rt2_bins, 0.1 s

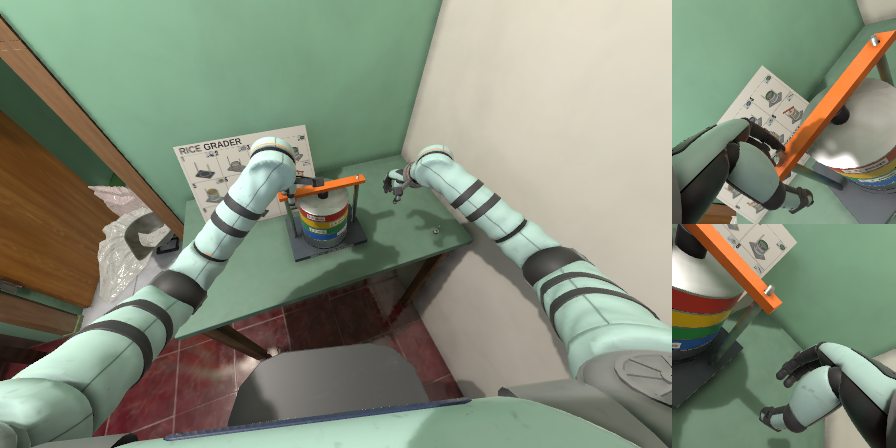R 563 -224 186, 0 2 -100, 98 21 0, 35, tips 12 16 104, 18 64 105, 4 64 105. L 519 66 251, 0 0 -100, -99 -10 0, 34, tips 13 -9 105, 12 -75 105, 5 -36 62. Base. Head -5 49. Camera 96 -9 671, 61 -6 -79, -9 -100 0

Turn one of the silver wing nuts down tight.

0 128 128 128 128 128 128 144 128 128 128 128 128 128 128 128 128 125 134 128 128 127 130 153 128 128 128 129 129 128 128 128 128 128 128 128 128 128
